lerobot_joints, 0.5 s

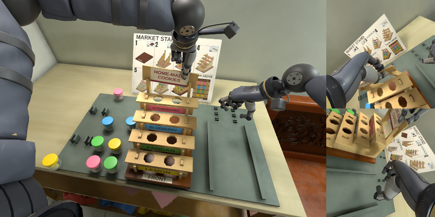R joints 86 34 -89 84 104 -55 -30, 580 -59 940, 0 0 -100, 26 97 0, 26, tips 16 19 107, 16 75 108, 6 43 74, -10 40 66, -21 39 60. L joints 124 31 -116 101 -97 73 -97, 576 132 1068, -6 0 -100, -97 -24 6, 0, tips 14 -37 124, 23 -52 126, 7 -52 125, -10 -43 55, -22 -42 51. Torso joints 661. Base. Head 22 46. Camera 124 30 1374, 64 26 -72, 38 -93 0
{"right_j1.pos": 86.2, "right_j2.pos": 33.5, "right_j3.pos": -88.9, "right_j4.pos": 84.2, "right_j5.pos": 104.3, "right_j6.pos": -55.5, "right_j7.pos": -30.1, "right_grip.pos": 27, "right_thumb_x.pos": 16.0, "right_thumb_y.pos": 18.7, "right_thumb_z.pos": 106.9, "right_index_x.pos": 16.3, "right_index_y.pos": 75.3, "right_index_z.pos": 107.7, "right_middle_x.pos": 6.3, "right_middle_y.pos": 43.2, "right_middle_z.pos": 73.7, "right_ring_x.pos": -9.8, "right_ring_y.pos": 40.2, "right_ring_z.pos": 65.9, "right_little_x.pos": -21.5, "right_little_y.pos": 39.1, "right_little_z.pos": 59.6, "left_j1.pos": 124.2, "left_j2.pos": 31.1, "left_j3.pos": -115.9, "left_j4.pos": 101.0, "left_j5.pos": -96.7, "left_j6.pos": 72.7, "left_j7.pos": -97.4, "left_grip.pos": 0, "left_thumb_x.pos": 14.0, "left_thumb_y.pos": -37.4, "left_thumb_z.pos": 124.5, "left_index_x.pos": 22.9, "left_index_y.pos": -51.7, "left_index_z.pos": 125.7, "left_middle_x.pos": 6.7, "left_middle_y.pos": -52.5, "left_middle_z.pos": 125.0, "left_ring_x.pos": -10.5, "left_ring_y.pos": -43.4, "left_ring_z.pos": 55.4, "left_little_x.pos": -22.1, "left_little_y.pos": -42.0, "left_little_z.pos": 50.6, "t1.pos": 661.0, "forward.pos": 0.0, "left.pos": 0.0, "turn_left.pos": 0.0, "pan.pos": 22.1, "tilt.pos": 46.0}

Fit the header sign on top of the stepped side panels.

{"right_j1.pos": 86.2, "right_j2.pos": 33.5, "right_j3.pos": -88.9, "right_j4.pos": 84.2, "right_j5.pos": 104.3, "right_j6.pos": -55.5, "right_j7.pos": -30.1, "right_grip.pos": 27, "right_thumb_x.pos": 16.0, "right_thumb_y.pos": 18.8, "right_thumb_z.pos": 106.9, "right_index_x.pos": 15.9, "right_index_y.pos": 75.0, "right_index_z.pos": 107.6, "right_middle_x.pos": 6.3, "right_middle_y.pos": 43.2, "right_middle_z.pos": 73.8, "right_ring_x.pos": -9.8, "right_ring_y.pos": 40.1, "right_ring_z.pos": 66.0, "right_little_x.pos": -21.3, "right_little_y.pos": 39.1, "right_little_z.pos": 59.9, "left_j1.pos": 124.3, "left_j2.pos": 31.2, "left_j3.pos": -115.9, "left_j4.pos": 101.1, "left_j5.pos": -96.9, "left_j6.pos": 72.6, "left_j7.pos": -97.2, "left_grip.pos": 15, "left_thumb_x.pos": 14.1, "left_thumb_y.pos": -31.2, "left_thumb_z.pos": 124.8, "left_index_x.pos": 22.8, "left_index_y.pos": -61.0, "left_index_z.pos": 125.7, "left_middle_x.pos": 6.6, "left_middle_y.pos": -60.5, "left_middle_z.pos": 125.0, "left_ring_x.pos": -10.0, "left_ring_y.pos": -40.9, "left_ring_z.pos": 58.4, "left_little_x.pos": -21.5, "left_little_y.pos": -40.0, "left_little_z.pos": 52.6, "t1.pos": 661.0, "forward.pos": 0.0, "left.pos": 0.0, "turn_left.pos": 0.0, "pan.pos": 22.0, "tilt.pos": 46.0}
